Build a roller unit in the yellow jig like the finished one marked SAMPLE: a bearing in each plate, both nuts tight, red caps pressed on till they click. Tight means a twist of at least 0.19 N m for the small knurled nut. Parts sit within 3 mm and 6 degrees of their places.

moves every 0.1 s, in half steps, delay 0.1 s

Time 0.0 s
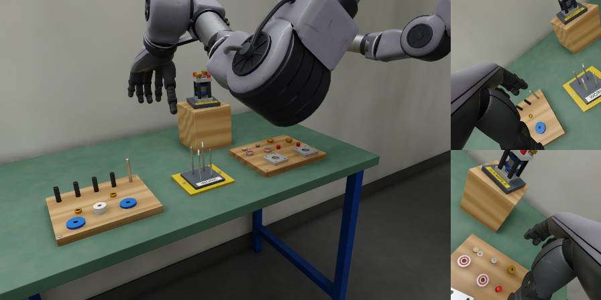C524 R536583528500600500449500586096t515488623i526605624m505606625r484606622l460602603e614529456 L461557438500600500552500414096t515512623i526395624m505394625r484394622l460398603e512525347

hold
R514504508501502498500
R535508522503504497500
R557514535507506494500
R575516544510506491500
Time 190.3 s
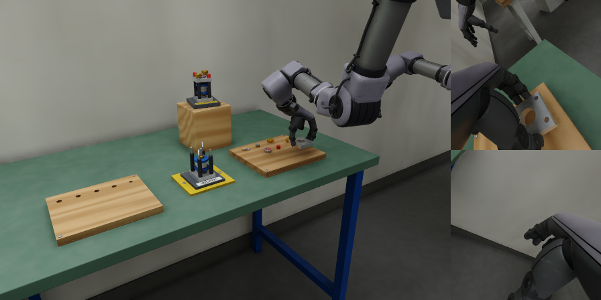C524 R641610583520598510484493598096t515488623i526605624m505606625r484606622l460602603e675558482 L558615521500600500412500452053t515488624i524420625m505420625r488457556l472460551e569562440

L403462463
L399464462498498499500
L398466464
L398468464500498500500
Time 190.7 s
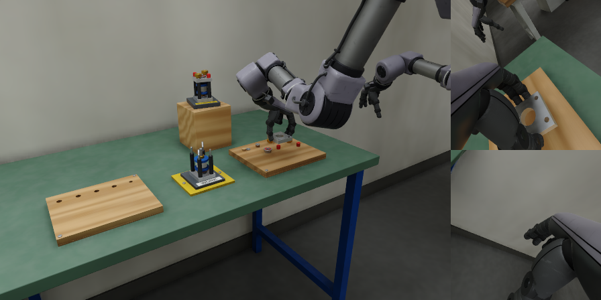C524 R641610583520598510484493598096t515488623i526605624m505606625r484606622l460602603e675558482 L537607512500600500413500451053t515488624i524420625m505420625r488457556l472460551e551560432

L402470465
L403472463
L400472464500498500500
L396474463
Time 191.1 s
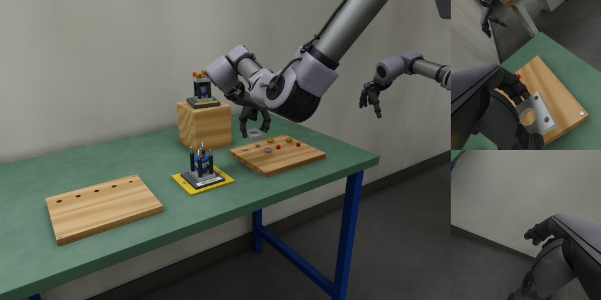C524 R641610583520598510484493598096t515488623i526605624m505606625r484606622l460602603e675558482 L516600505500600500413500450053t515488624i524420625m505420625r488457556l472460551e531552424

L395476462
L398480464498498499500
L396484463
L398490464499498502500
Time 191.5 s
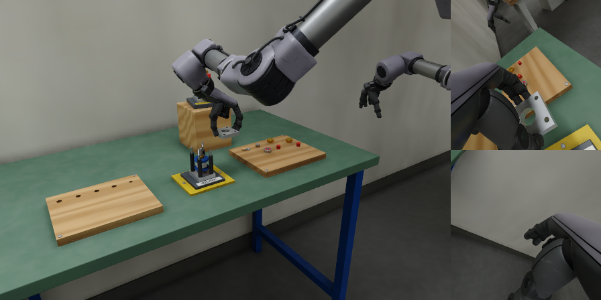C524 R641610583520598510484493598096t515488623i526605624m505606625r484606622l460602603e675558482 L493596496501600499414500449053t515488624i524420625m505420625r488457556l472460551e517541422

L414504467
L436516476
L464516487t503482498
L485508494
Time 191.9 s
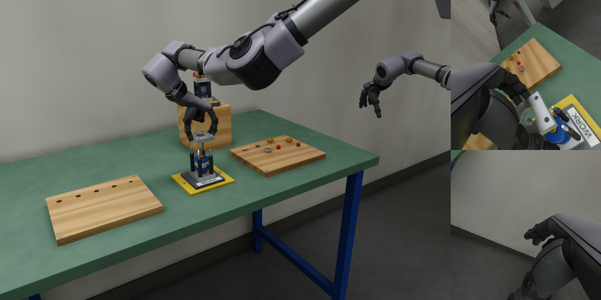C524 R641610583520597510484493598096t515488623i526605624m505606625r484606622l460602603e675558482 L476597490500600500415500448053t515488624i524420625m505420625r488457556l472460551e512534427

L494504498
hold
hold
hold
L503502497
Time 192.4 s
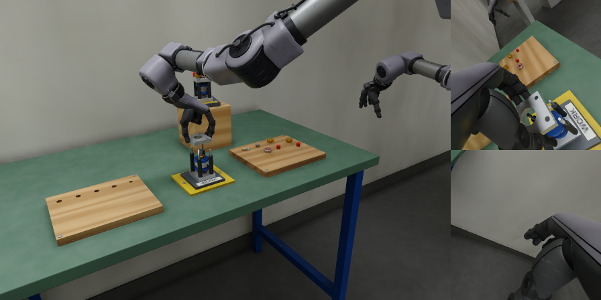C524 R641610583520597510484493598096t515488623i526605624m505606625r484606622l460602603e675558482 L475598490500600499415500448053t516488624i524420625m505420625r488457556l472460551e511533429

L507502494500502500500t500481497
L507504492500504500500
L505506491502504501500
L504506495
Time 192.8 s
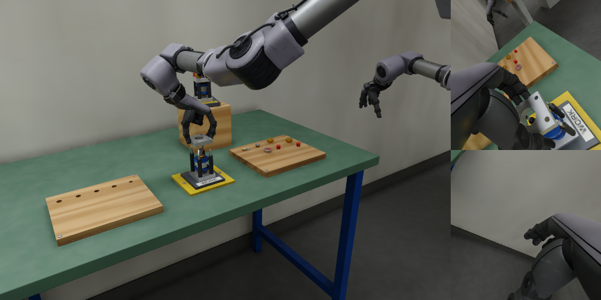C524 R641610583520598510484493598096t515488623i526605624m505606625r484606622l460602603e675558482 L476598489500600499414499449053t515488624i524420625m505420625r488457556l472460551e512534427

L504508495500502500500
L503510499
L502510501
L500510500
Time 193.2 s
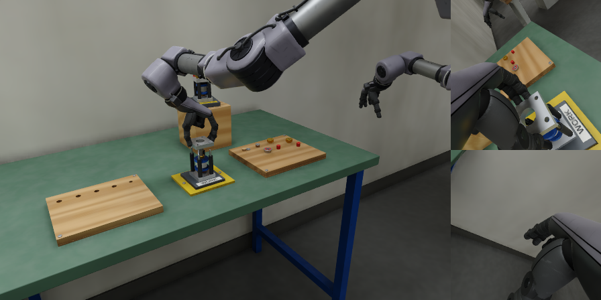C524 R641610583520597510484493598096t515488623i526605624m505606625r484606622l460602603e675558482 L477600488499600500413499451053t515488624i524420625m505420625r488457556l472460551e512535426

L498510499
L500496500
hold
hold
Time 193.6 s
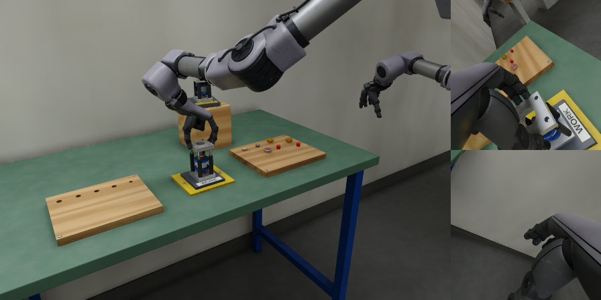C524 R641610583520597510484493598096t515488623i526605624m505606625r484606622l460602603e675558482 L477601488500600500413500451053t515488624i524420625m505420625r488457556l472460551e512535427

hold
hold
L500500500
L499496502
L497490503
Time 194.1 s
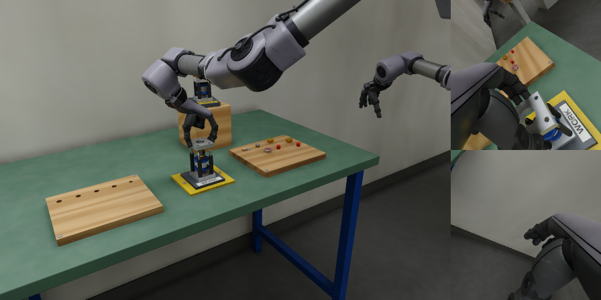C524 R641610583520597510484493598096t515488623i526605624m505606625r484606622l460602603e675558482 L477601488499600500413499451053t515488624i524420625m505420625r488457556l472460551e512535426

L495484507
L495488509
L494492511
L495494509
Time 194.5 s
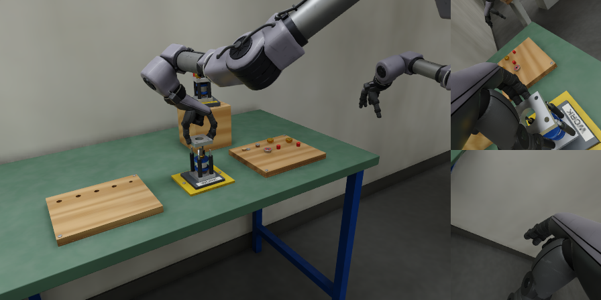C524 R641610583520597510484493598096t515488623i526605624m505606625r484606622l460602603e675558482 L476598489499600500413499451053t515488624i524420625m505420625r488457556l472460551e512534427

hold
hold
hold
hold
hold
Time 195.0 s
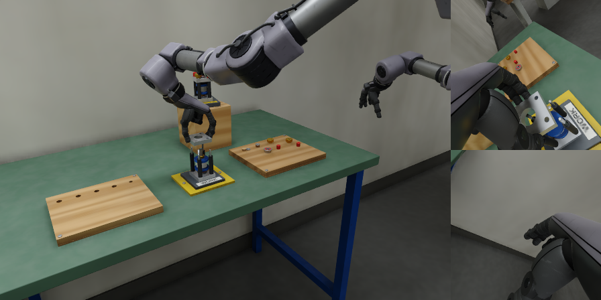C524 R641610583520597510484493598096t515488623i526605624m505606625r484606622l460602603e675558482 L476598490499600500413499451053t515488624i524420625m505420625r488457556l472460551e512533429

L501500498500498500500
L505502493
L505504491
L504506491502498501500
L505506493
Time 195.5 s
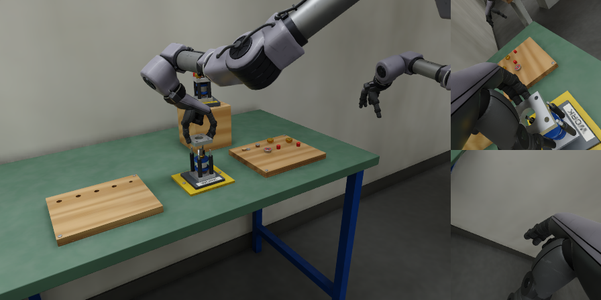C524 R641610583520598510484493598096t515488623i526605624m505606625r484606622l460602603e675558482 L476598489499600500413499450053t515488624i524420625m505420625r488457556l472460551e512534427

L503508493
L501510496
L500510500
L502510501
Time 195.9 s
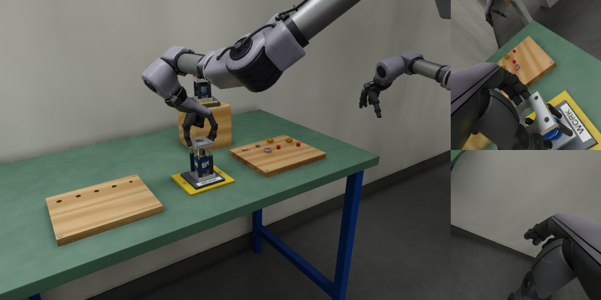C524 R641610583520597510484493598096t515488623i526605624m505606625r484606622l460602603e675558482 L477600487499600501414500449053t515488624i524420625m505420625r488457556l472460551e512534425

L502510501
L500510500
L498510499
L497510501
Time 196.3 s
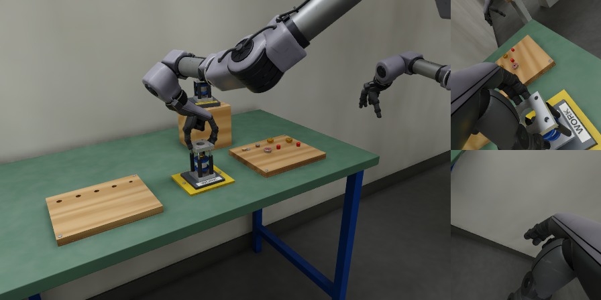C524 R641610583520597510484493598096t515488623i526605624m505606625r484606622l460602603e675558482 L477602487499600501414500449053t515488624i524420625m505420625r488457556l472460551e512535426

L499510502
L500512500
L500512500
L500510500
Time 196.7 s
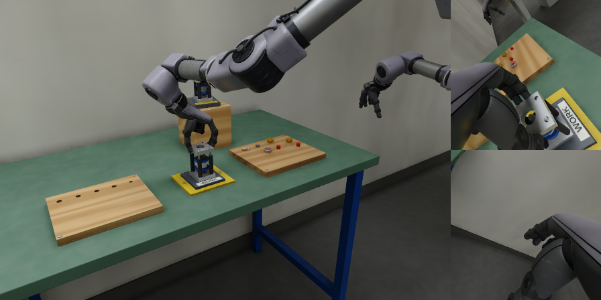C524 R641610583520597510484493598096t515488623i526605624m505606625r484606622l460602603e675558482 L477605487499600501414500449053t515488624i524420625m505420625r488457556l472460551e513536428

L500510500
L500510500
L500510500
hold
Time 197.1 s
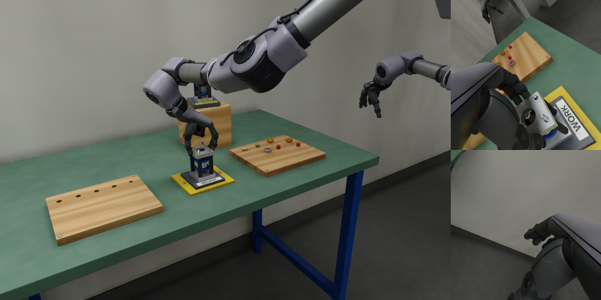C524 R641610583520597510484493598096t515488623i526605624m505606625r484606622l460602603e675558482 L477607487499600501414500449053t515488624i524420625m505420625r488457556l472460551e514536429

hold
L500502500
hold
Lt501485499i500507500m500507499
Lt500494500i500503500m500503500
Lt500501500i500499500m500499500
hold
Li500499500m500499500
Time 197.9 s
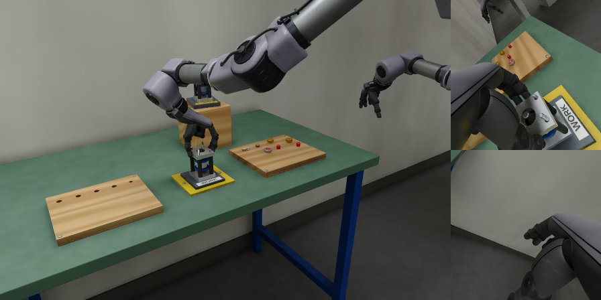C524 R641610583520597510484493598096t515488623i526605624m505606625r484606622l460602603e675558482 L477608488499600501414500449056t515489624i524419625m505419625r488457556l472460551e514536430

Lt500501500i500499500m500499500
Lt500502500i500497500m500497500
Lt500506500i500495500m500495500r500501502l500501502
Lt500504500r500502506l500501504
Lt500502500r500503507l500501504
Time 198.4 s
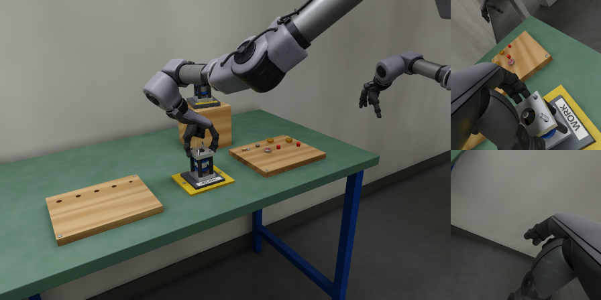C524 R641610583520597510484493598096t515488623i526605624m505606625r484606622l460602603e675558482 L477608488499600501414500449064t515493624i524414625m505414625r488458557l472461552e514536430

L500498500r500501506l500501505
L500482500r500500504l500501504
L498464499l500501503
L498450499
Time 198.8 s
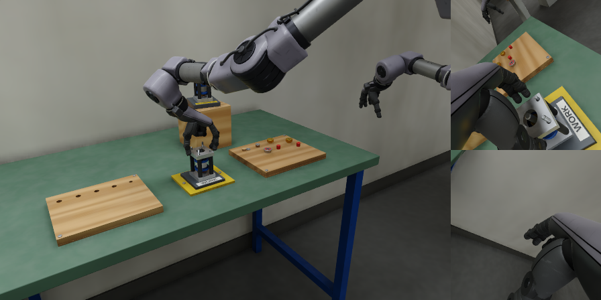C524 R641610583520597510484493598096t515488623i526605624m505606625r484606622l460602603e675558482 L477606488499600500414499449066t515494624i524413625m505413625r489459565l473462558e514536429

L500442500l500500501
L500462500r500501501l500500501
L500486500
hold
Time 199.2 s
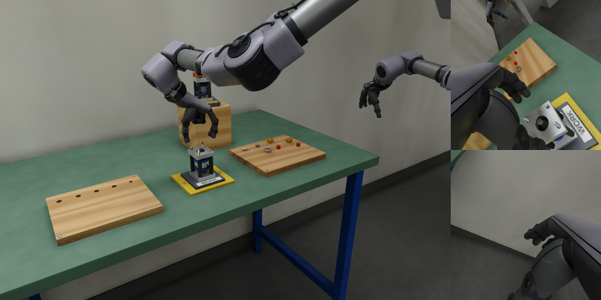C524 R641610583520598510484493598096t515488623i526605624m505606625r484606622l460602603e675558482 L477596487499600500414499449066t515494624i524413625m505413625r489460566l473462559e511533423

hold
L500500500
Lt500501500i500497500m500504499
Lt500506501i501492501m500518492
Lt500513500i501487500m500538471
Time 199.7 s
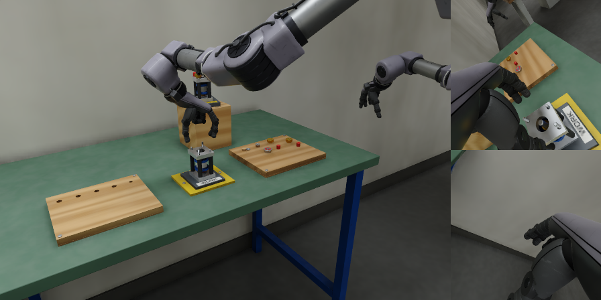C524 R641610583520597510484493598096t515488623i526605624m505606625r484606622l460602603e675558482 L477596488499600501414500449066t515494624i524412625m505414625r489460566l473462560e511533423

Lt500515499i501487499m500536456
Lt501511498i501491499
hold
Lm500502493
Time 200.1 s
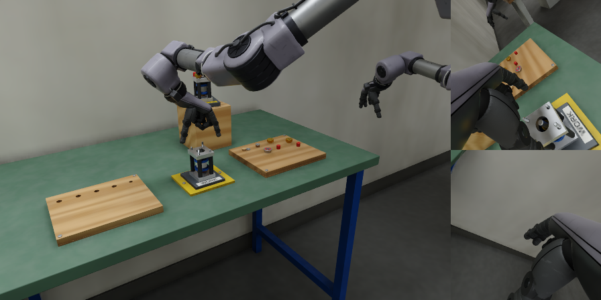C524 R641610583520597510484493598096t515488623i526605624m505606625r484606622l460602603e675558482 L477596488499600501414500449070t515510624i526396625m505455582r489460566l473462560e511533423

Lt500501500m500500495
hold
hold
L521498517500494500500t500498500i500501500
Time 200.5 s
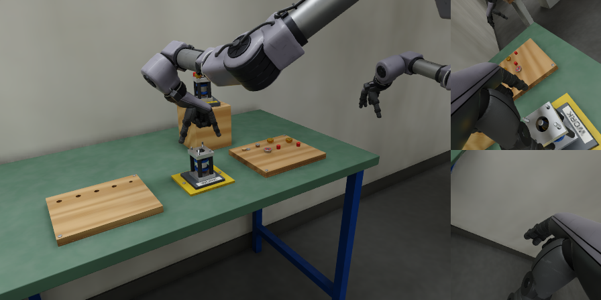C524 R641610583520597510484493598096t515488623i526605624m505606625r484606622l460602603e675558482 L477596488499600501414500449071t515513623i526397625m505456575r489460566l473462560e511533423

L545500534500486500500t500495501i500505500
L568512547500480500500t499492501i499507500
L581524558500472500500t499490501i499507499
L585532562501470498500t500489501
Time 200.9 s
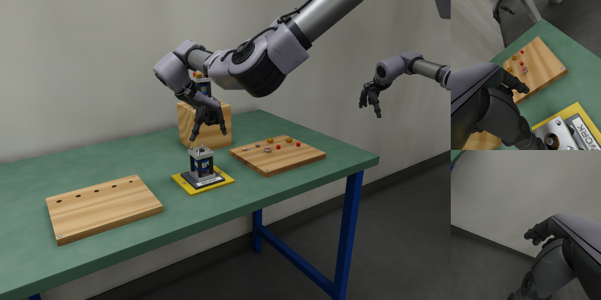C524 R641610583520597510484493598096t515488623i526605624m505606625r484606622l460602603e675558482 L485597494499600500419499441063t515508624i525404627m505456575r489460566l473462560e514537420

L587538565501468498500i499506497
L585538564500468500500t500495496i499507493
L584540562500470500500t500493492i499509489
L582542561502470501500t500491488i499509487
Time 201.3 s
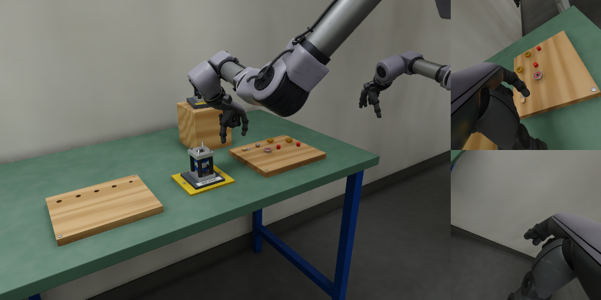C524 R641610583520597510484493598096t515488623i526605624m505606625r484606622l460602603e675558482 L504605508500600499435499424046t515496624i524414623m505456575r489460566l473462560e527549423

L582544561502470501500t500490487i499509491
L582546559500470500500t500490491i500504496
L577548557500470500500t500496496i500503499
L560548544502478501500t500497499i500502500
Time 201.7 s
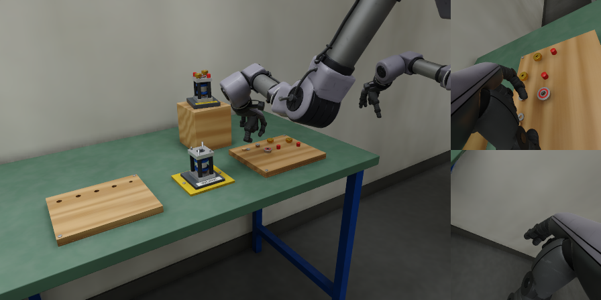C524 R641610583520597510484493598096t515488623i526605624m505606625r484606622l460602603e675558482 L522614521501600499454500411028t515483610i523425610m505456575r489460566l473462560e545558430

L542542531502488501500t500497499i500502499
L520524514t501494499i500504499m500500498r500499498l500500499
Lt500499500i500501500m500501500r500499500l500501500
L500500500l500501500
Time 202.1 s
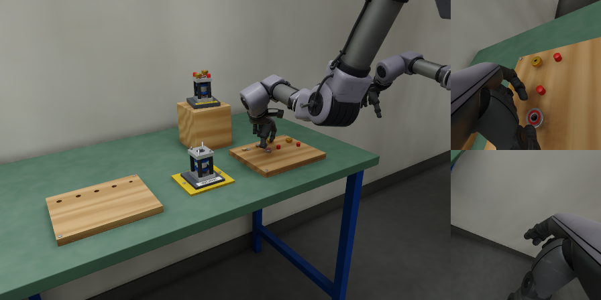C524 R641610583520597510484493598096t515488623i526605624m505606625r484606622l460602603e675558482 L531622528501600500464500407022t516479608i523428609m505456574r489460566l473462559e557561436

Lm500500501r500500501l500500501
Li500499500l500499500
L498504499499500502500
L498510499
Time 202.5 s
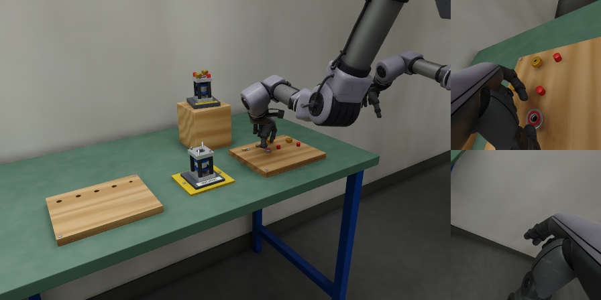C524 R641610583520597510484493598096t515488623i526605624m505606625r484606622l460602603e675558482 L531622528500600500464500407023t516479608i523428610m505457574r489459566l473462560e557561436

L500512500
L500512500
L500512500
L500510500
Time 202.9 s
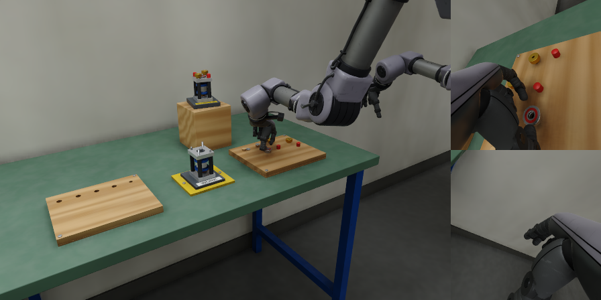C524 R641610583520597510484493598096t515488623i526605624m505606625r484606622l460602603e675558482 L531625528500600500464500407023t516480608i523427609m505456575r489459566l473462559e557561437

L500510500
L500512500
L500512500
L500510500
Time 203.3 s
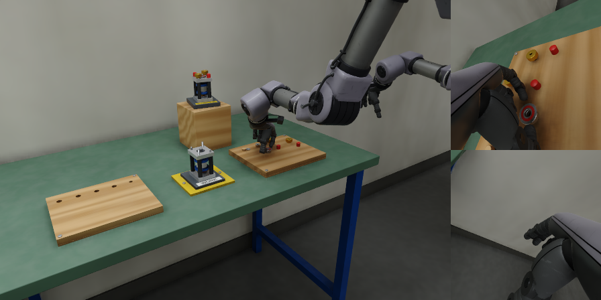C524 R641610583520597510484493598096t515488623i526605624m505606625r484606622l460602603e675558482 L531628528500600500464500407023t516480608i523427609m505456575r489459566l473462559e557561438

L500512500
L500512500
hold
L501500498
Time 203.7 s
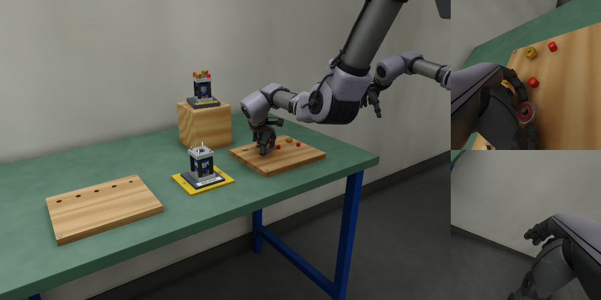C524 R641610583520597510484493598096t515488623i526605624m505606625r484606622l460602603e675558482 L531629528500600500464500407022t516480608i523428609m505456575r489459566l473462559e557560438

hold
hold
L500500500i500500501
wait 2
L500498500t500496500i500503500
L500496500t500495500i500505500
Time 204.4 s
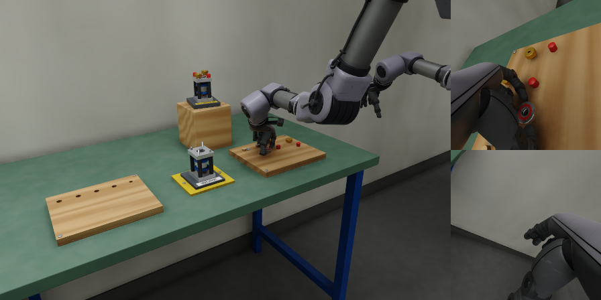C524 R641610583520597510484493598096t515488623i526605624m505606625r484606622l460602603e675558482 L531629528500600500464500407022t515480608i523428610m505456575r489459566l473462559e557560438

Li500505500
Li500505500
Li500505500
Lt500502499i500501499
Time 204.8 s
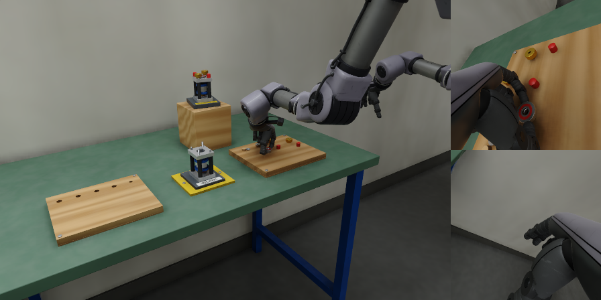C524 R641610583520597510484493598096t515488623i526605624m505606625r484606622l460602603e675558482 L531629528500600500464500407016t515475609i523434610m505456575r489459566l473462559e557560438

Lt501498499i500503498m500500498r500500498l500500499
Lt501494498i500505497m500500497r500500497l500500497
Lm500500497r500500497
L500498500t500492498i499507498m500500497r500500497l500500498
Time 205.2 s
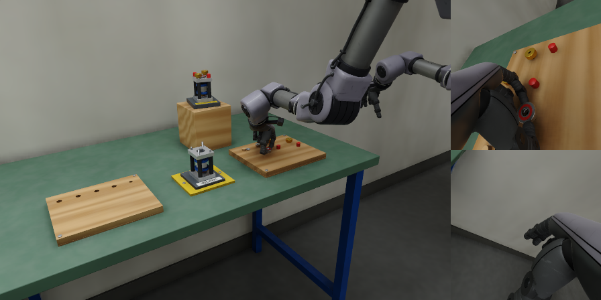C524 R641610583520597510484493598096t515488623i526605624m505606625r484606622l460602603e675558482 L531629528500600500464500407015t516475608i523435609m505456572r489459564l473462557e557560438

L500490500m500500497r500500497l500500498
L498480499t501493498m500500497r500500497l500500498
L498476499i500508497m500500497r500500497l500500498
L501474498m500500497r500499497l500499498
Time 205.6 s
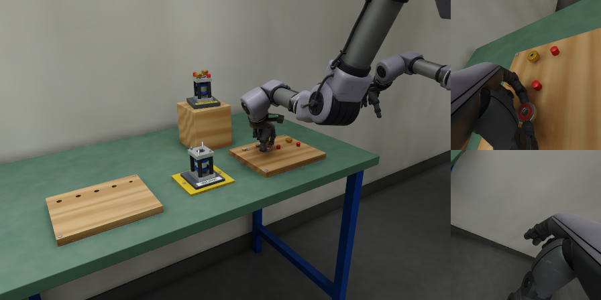C524 R641610583520597510484493598096t515488623i526605624m505606625r484606622l460602603e675558482 L531626528500600500464500407014t515474608i522435610m505456568r489459560l473462555e557561437

hold
L500494500m500500497r500499498l500499498
hold
hold
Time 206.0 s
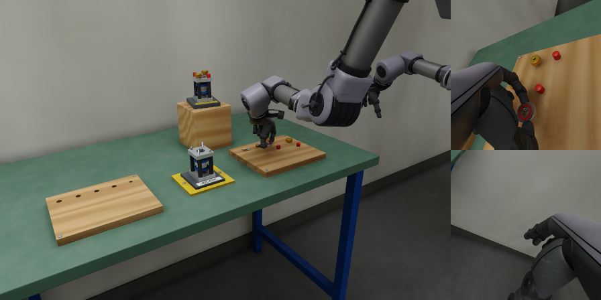C524 R641610583520597510484493598096t515488623i526605624m505606625r484606622l460602603e675558482 L531623528500600500464500407014t515474608i522435610m505456565r488458557l473461553e557561436

L483482489500494500500m500499498r500499499l500499499
L464464476500484500500
L441454458500472500500
L427452449500464500500
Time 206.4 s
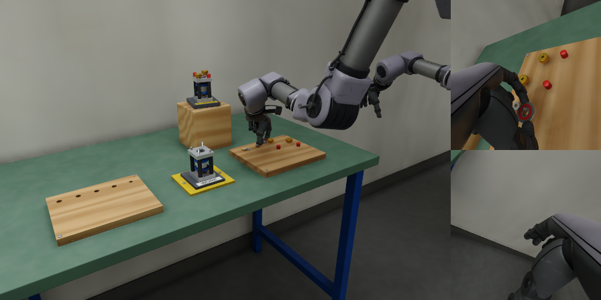C524 R641610583520598510484493598096t515488623i526605624m505606625r484606622l460602603e675558482 L526618525500600500472500404014t515474608i522435610m505455563r488457556l472460551e555561433

L419454444500460500500
L418456445501458498500
L417458443499458497500
L415462442498460499500
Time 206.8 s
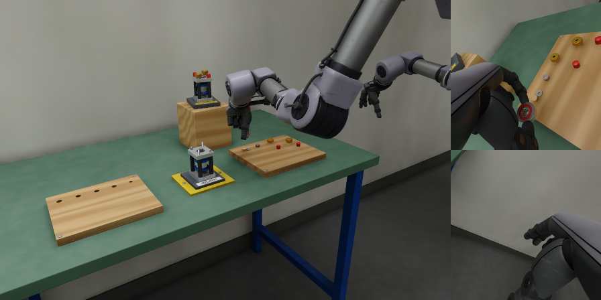C524 R641610583520598510484493598096t515488623i526605624m505606625r484606622l460602603e675558482 L509608513500600500502500400014t515474608i522435610m505455562r488457556l472460551e544559417

L413466441500458500500
L414468440500458500500
L414472440500458500500
L415480442500460500500
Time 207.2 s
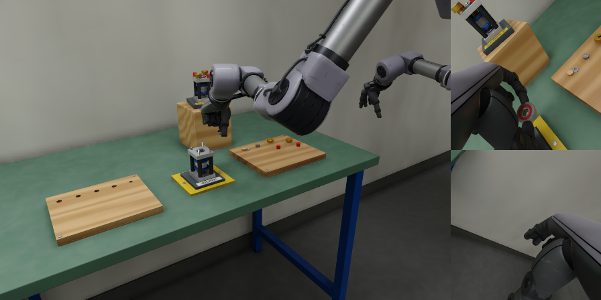C524 R641610583520598510484493598096t515488623i526605624m505606625r484606622l460602603e675558482 L490600499501600500532499405014t515474608i522435610m505455562r488457556l472460551e530550403

L429500452500470500500
L448516463500480500500
L470518478
L485508490499496502500
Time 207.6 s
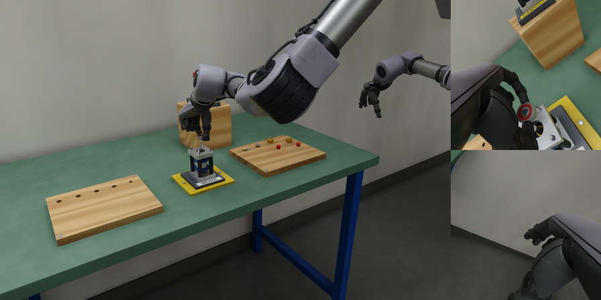C524 R641610583520598510484493598096t515488623i526605624m505606625r484606622l460602603e675558482 L476601490502600500551499414014t515474608i522435610m505455562r488457556l472460551e521541395

L494502498
hold
hold
hold
L501500498
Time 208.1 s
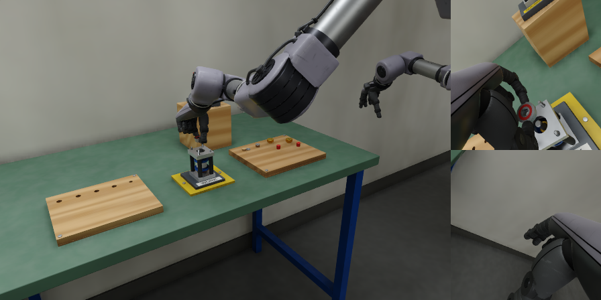C524 R641610583520597510484493598096t515488623i526605624m505606625r484606622l460602603e675558482 L475602489501600500551499414014t515474608i522435610m505455562r488457556l472460551e521541395

L504502495500498500500
L505504493
L505506491
L503508493
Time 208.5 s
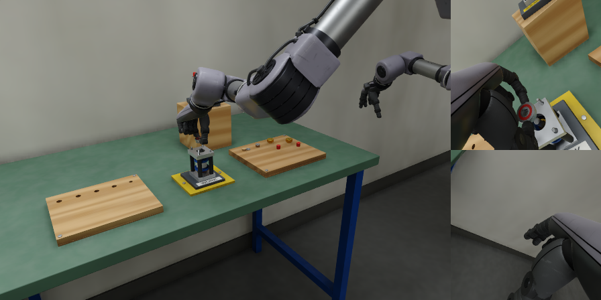C524 R641610583520597510484493598096t515488623i526605624m505606625r484606622l460602603e675558482 L476602488501600500552499415014t515474608i522435610m505455562r488457556l472460551e521541394

L501510496
L501510498
L500510500
L500510500
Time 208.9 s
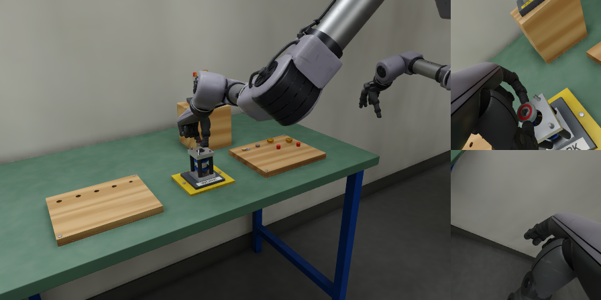C524 R641610583520597510484493598096t515488623i526605624m505606625r484606622l460602603e675558482 L476604487501600500552499415014t515474608i522435610m505455562r488457556l472460551e522542393

L500510500
L500510500
L500510500
L500510500
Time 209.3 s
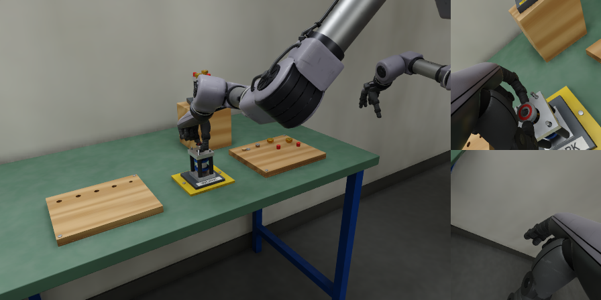C524 R641610583520597510484493598096t515488623i526605624m505606625r484606622l460602603e675558482 L476606487501600500552499415014t515474608i522435610m505455562r488457556l472460551e523543394

L498510499
L497510501
L499510502
L502508501
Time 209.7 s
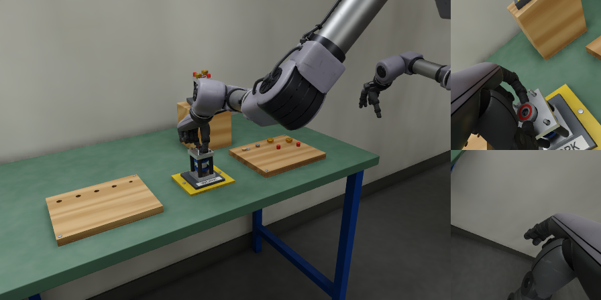C524 R641610583520597510484493598096t515488623i526605624m505606625r484606622l460602603e675558482 L476609487501600500552499415014t515474608i522435610m505455562r488457556l472460551e525544395

hold
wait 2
Lt501497499i499504498
Lt500500499i500501500
Lt500501500i500499500
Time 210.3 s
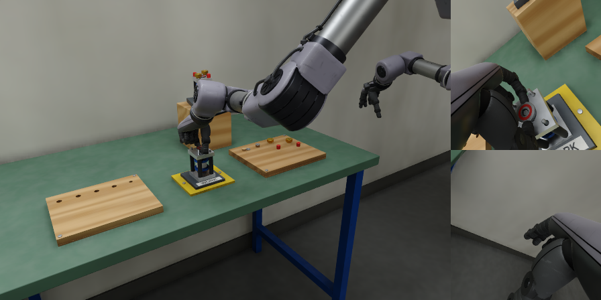C524 R641610583520597510484493598096t515488623i526605624m505606625r484606622l460602603e675558482 L476609487501600500552500415014t515474608i522435609m505455562r488457556l472460551e525545395

L500502500t500501500
Lt500501500i500499500
Lt500502500i500499500
Lt500504500i500496500
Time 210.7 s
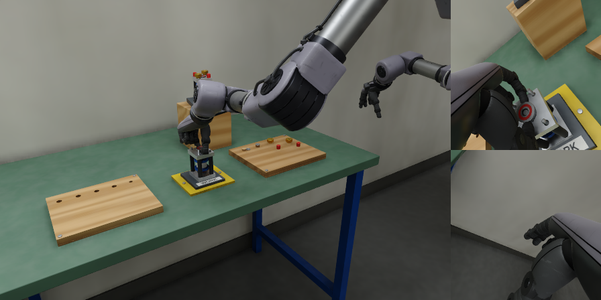C524 R641610583520597510484493598096t515488623i526605624m505606625r484606622l460602603e675558482 L476609487501600500552499415016t515476608i523434609m505455562r488457556l472460551e525545395

Lt500504500
Li500496501
Lt500502500
L500490500
